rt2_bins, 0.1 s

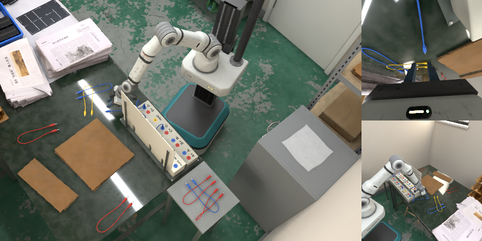R 603 -333 77, 35 -46 -82, 79 62 -1, 28. Base. Camera 1410 468 1888, -46 -19 -87, -54 84 10

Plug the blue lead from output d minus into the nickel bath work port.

0 130 128 121 129 128 130 190 128 128 128
